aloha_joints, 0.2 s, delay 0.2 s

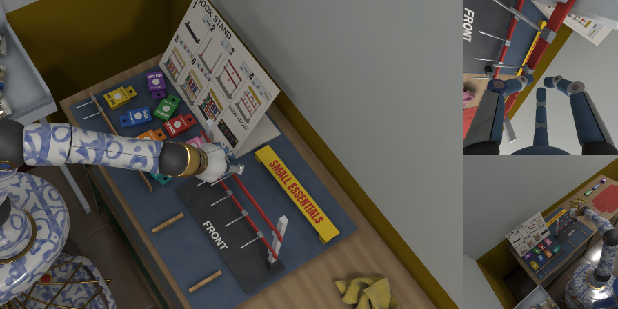R joints 39 16 13 100 31 31 -52, 605 -208 322, 66 1 -75, 75 3 66, 17, tips 0 -22 147, 11 8 146, -12 8 146. Torso joints 585. Base. Camera 158 -778 1674, 30 38 -87, 84 -54 5
[0.688, 0.285, 0.219, 1.738, 0.535, 0.548, -0.908, 0.12, 0.000, -0.022, 0.147, 0.011, 0.008, 0.146, -0.012, 0.008, 0.146, 0.585, 0.000, 0.000, 0.000]

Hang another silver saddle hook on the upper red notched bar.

[0.690, 0.278, 0.217, 1.737, 0.533, 0.559, -0.906, 0.14, 0.000, -0.018, 0.147, 0.015, 0.009, 0.147, -0.016, 0.009, 0.147, 0.585, 0.000, 0.000, 0.000]
